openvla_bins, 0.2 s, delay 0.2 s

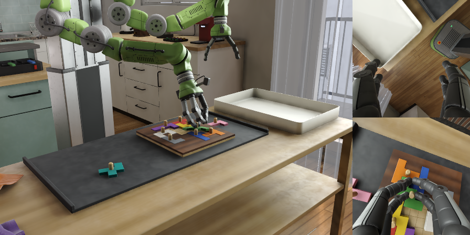R 84 14 1256, 31 95 -10, -55 10 -83, 0, tips 18 -4 146, 18 9 146, -18 14 147, -18 -11 147. L 211 -282 1653, 6 98 21, -100 4 8, 126, tips 18 74 147, 18 -74 147, -18 -74 147, -18 74 147. Base. Camera 484, -2 -95 -32

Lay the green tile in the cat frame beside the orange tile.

128 129 129 128 128 128 0 128 128 128 128 128 128 128 128 128 128 128 128 128 128 128 128 128 128 255 128 128 128 128 128 128 128 128 128 128 128 128 128 128 128
